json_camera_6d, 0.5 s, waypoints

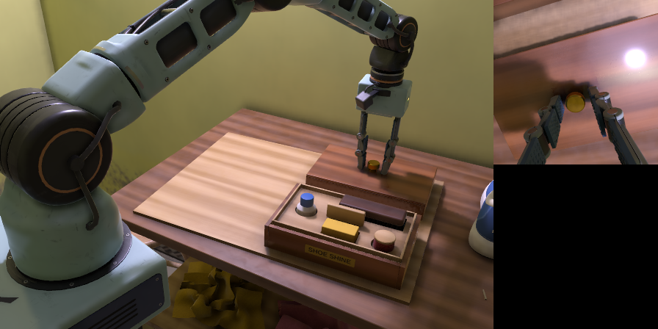R 276 -8 1044, 0 87 50, -89 -22 39, 39. Base. Camera 592, 0 -86 -50
{"arm": {"position": [0.276, -0.008, 1.044], "rotation": [-0.451, 0.447, -0.773, -0.892, -0.222, 0.393], "gripper": 0.039}, "base": [0.000, 0.000, 0.000]}

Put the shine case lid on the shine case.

{"arm": {"position": [0.277, -0.008, 1.044], "rotation": [-0.451, 0.448, -0.772, -0.893, -0.221, 0.393], "gripper": 0.000}, "base": [0.000, 0.000, 0.000]}
